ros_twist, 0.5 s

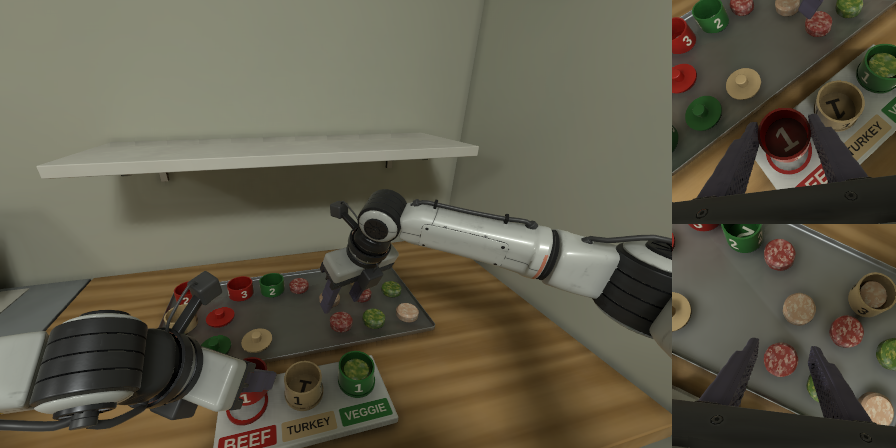R 626 -151 71, 42 13 -90, 29 -96 0, 60. L 493 33 71, 51 -33 -79, -55 -84 0, 59. Base. Camera 160 -23 464, 88 -22 -41, -24 -97 0

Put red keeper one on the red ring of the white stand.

right_twist: {linear: {x: 0.000, y: 0.001, z: -0.052}, angular: {x: 0.00, y: 0.00, z: 0.00}}
right_gripper: {position: 0.060}
left_twist: {linear: {x: -0.018, y: 0.012, z: -0.023}, angular: {x: 0.00, y: 0.00, z: 0.00}}
left_gripper: {position: 0.056}
cmd_vel: {linear: {x: 0.000, y: 0.000}, angular: {z: 0.000}}
